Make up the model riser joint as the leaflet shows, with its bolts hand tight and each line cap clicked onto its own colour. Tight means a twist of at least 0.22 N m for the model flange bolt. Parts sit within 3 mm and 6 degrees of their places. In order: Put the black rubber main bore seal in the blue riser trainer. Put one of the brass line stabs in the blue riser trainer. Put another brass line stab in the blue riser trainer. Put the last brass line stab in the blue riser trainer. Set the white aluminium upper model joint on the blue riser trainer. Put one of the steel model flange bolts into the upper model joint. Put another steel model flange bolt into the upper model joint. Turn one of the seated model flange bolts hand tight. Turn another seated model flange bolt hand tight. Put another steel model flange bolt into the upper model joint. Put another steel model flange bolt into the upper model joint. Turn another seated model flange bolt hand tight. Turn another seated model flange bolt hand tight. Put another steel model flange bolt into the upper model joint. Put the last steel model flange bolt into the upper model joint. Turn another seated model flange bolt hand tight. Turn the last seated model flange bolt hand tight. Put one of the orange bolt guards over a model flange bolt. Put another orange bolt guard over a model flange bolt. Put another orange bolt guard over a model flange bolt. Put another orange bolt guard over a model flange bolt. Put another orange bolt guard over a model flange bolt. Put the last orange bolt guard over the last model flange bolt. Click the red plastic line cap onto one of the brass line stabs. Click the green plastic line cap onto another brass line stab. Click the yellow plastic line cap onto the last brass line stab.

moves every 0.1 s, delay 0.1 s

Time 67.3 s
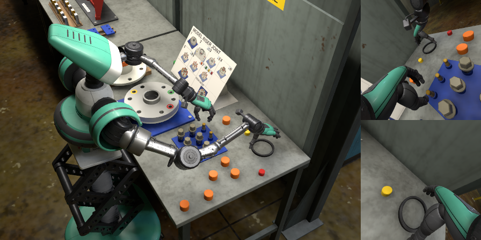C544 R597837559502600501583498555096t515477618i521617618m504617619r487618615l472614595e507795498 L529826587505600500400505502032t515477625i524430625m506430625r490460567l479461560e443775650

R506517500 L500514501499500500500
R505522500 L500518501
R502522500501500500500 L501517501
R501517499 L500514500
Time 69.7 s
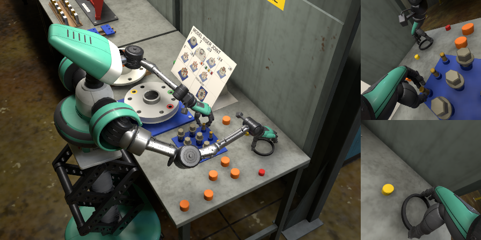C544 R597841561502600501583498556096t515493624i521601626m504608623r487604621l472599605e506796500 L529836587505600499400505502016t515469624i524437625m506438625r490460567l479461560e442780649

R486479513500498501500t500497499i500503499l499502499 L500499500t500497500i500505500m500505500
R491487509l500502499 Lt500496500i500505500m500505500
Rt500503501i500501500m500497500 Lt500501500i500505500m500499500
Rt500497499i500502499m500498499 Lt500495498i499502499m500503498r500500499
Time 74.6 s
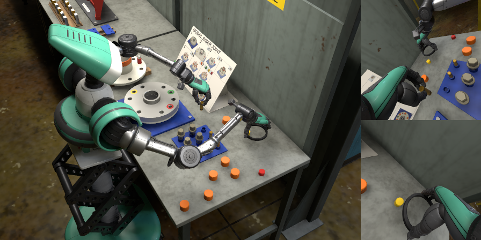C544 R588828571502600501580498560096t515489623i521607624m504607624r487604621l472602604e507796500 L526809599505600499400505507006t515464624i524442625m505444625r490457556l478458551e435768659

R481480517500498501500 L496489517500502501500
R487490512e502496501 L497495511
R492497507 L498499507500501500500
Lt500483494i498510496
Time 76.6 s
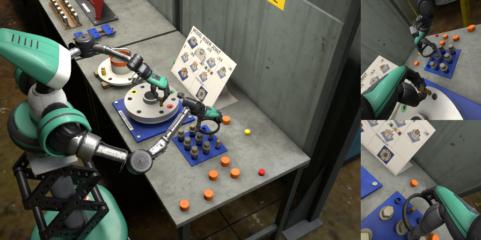C544 R529819570502600501579498561096t515488623i521606624m504607624r487604621l472602604e459794492 L475804598504600499401504512006t515465624i524443625m505444625r490457556l478458551e383767655

hold
hold
Rt500521504i498487503m500496501
hold
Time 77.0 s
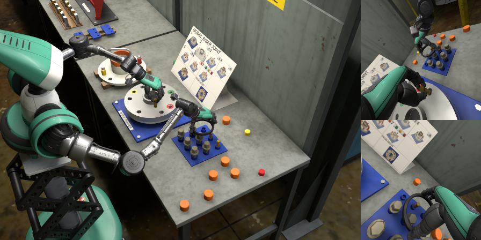C544 R525820569501600501579498561096t515488623i521606624m504607624r487604621l472602604e453794491 L471804597504600499401504512006t515465624i524443625m505444625r490457556l478458551e378767654

hold
hold
hold
hold
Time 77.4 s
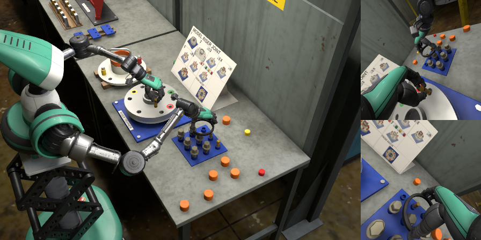C544 R525820569501600501579498561096t515488623i521605624m504607625r487604621l472602604e453794491 L471804597504600499401504512006t515465624i524443625m505444625r490457556l478458551e378767654

R496490504 L499494507500501500500
R489480509500499500500 L496487514500502500500
R477475520500498500500 L492481525500503500500
R466479530500497500500 L490479533500504501500
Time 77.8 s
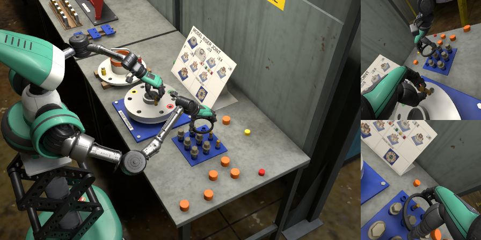C544 R524816571501600501579498562096t515488623i521605624m504607625r487604621l472602604e454793492 L471802600504600499401504513006t515465624i524443625m505444625r490457556l478458551e377767655

R459485536500496500500 L490478538500504501500
R458491538500496500500 L490480538501504501500
R458495537500497500500m500496500r501493502 L490481538501505501500
R458497537500497500500 L490481538500505501500e482493509
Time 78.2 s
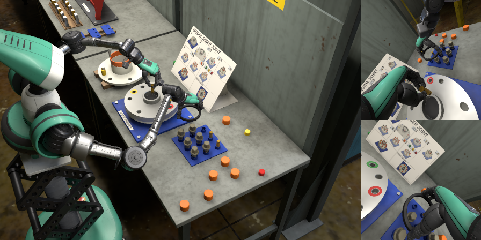C544 R508810585501600501575498566096t515488623i521605624m504607625r487604621l472602604e454794498 L466793615503600499402503519006t515465624i524443625m505444625r490457556l478458551e369765661

R457499537500496500500 L489481538500505501500
R457500538500495500500e497501524 L489481539500505501500
R457500538500496501500e496500525 L490481539500504501500
R457501538500496501500e494501528 L490482539501504501500
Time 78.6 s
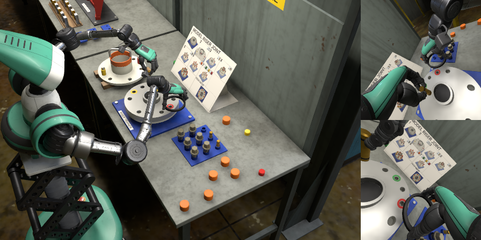C544 R490810601502600501572498570096t515487623i521605624m504607624r487603622l472602604e453795507 L462786631502600499404502527006t515465624i524443625m505444625r490457556l478458551e361762664

R457503537500496500500e492502529 L490483538501505501500
R459503536501496500500e491501528 L490484538501505501500
R465504531501497500500 L491487533500504501500
R472505524500498500500 L492492526500503501500
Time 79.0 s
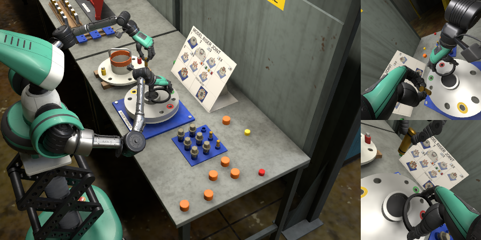C544 R472811616501600501568499573096t515487623i521605624m504607624r487603622l472602604e450796520 L458778647500600500406500533006t515465624i524443625m505444625r490457556l478458551e357760665

R481506515500498500500 L495497517
R490505508 L498500510501501500500
L500501504
R499500500
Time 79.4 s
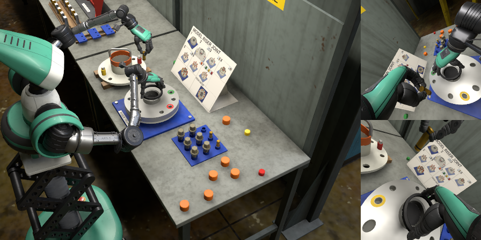C544 R463813624501600501566499575096t515487623i521605624m504607624r487603622l472602604e447796526 L455777656500600500407500536006t515465624i524443625m505444625r490457556l478458551e356760666

hold
hold
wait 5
L499499499
R499499500t499520504i499488503r502494501 Lt501482494i497510496
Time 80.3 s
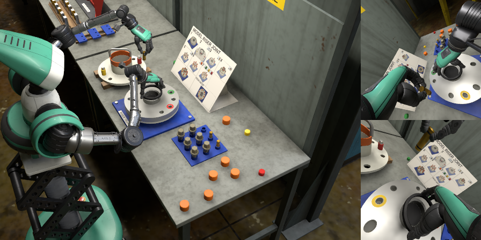C544 R463814624501600501566498575096t515487623i521605624m504607624r487603622l472602604e447797526 L455777656500600500407500536006t515465624i524443625m505444625r490457556l478458551e356760666

hold
L499499500
hold
hold
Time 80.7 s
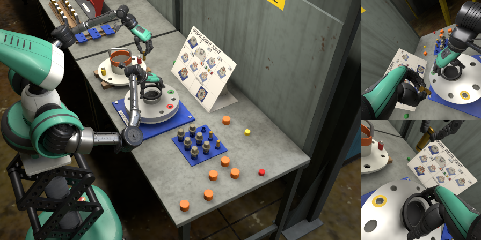C544 R463814624501600501566498575096t515487623i521605624m504607624r487603622l472602604e447797526 L455777656500600500407500536006t515465624i523443625m505444625r490457556l478458551e356760666

R500502499
R500504499501500501500
R500505500501500502500
R501505500501500502500
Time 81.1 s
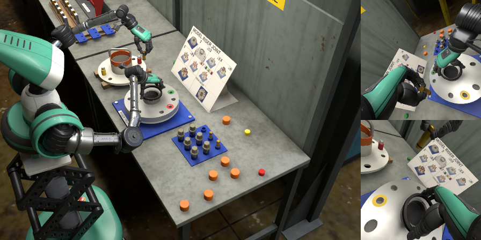C544 R463815624500600502566498575096t515487623i521605624m504607624r487603622l472602604e447797525 L455777656500600500407500536006t515465624i523443625m505444625r490457556l478458551e356760666

R500505500
R500505499501500501500
R500505499
R500505500
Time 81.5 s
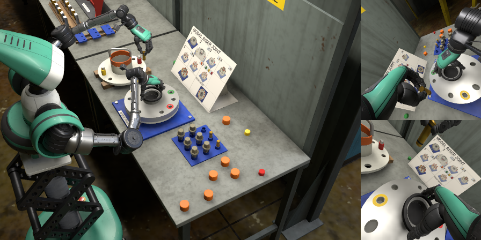C544 R463817624498600503566499575096t515487623i521605624m504607624r487603622l472602604e446799524 L455777656500600500407500536006t515465624i523443625m505444625r490457556l478458551e356760666

R500505500
R500505500
R500505499
R500506499
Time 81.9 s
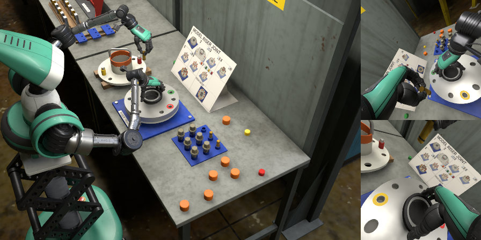C544 R463819624498600503566499575096t515487623i521605624m504607624r487603622l472602604e446800524 L455777656500600500407500536006t515465624i523443625m505444625r490457556l478458551e356760666

R500506499
R500506499
R500505499t497519504
R501506499
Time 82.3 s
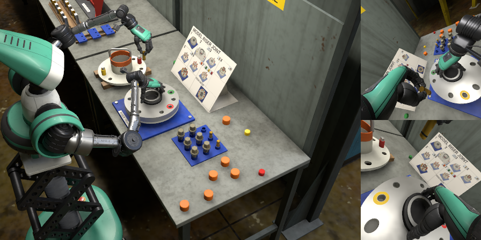C544 R463822624498600503566499575096t516487623i521606624m504607624r488603622l472602604e445801523 L455777656500600500407500536006t515465624i523443625m505444625r490457556l478458551e356760666

R501505499
R500506499
R500506499
R501506499
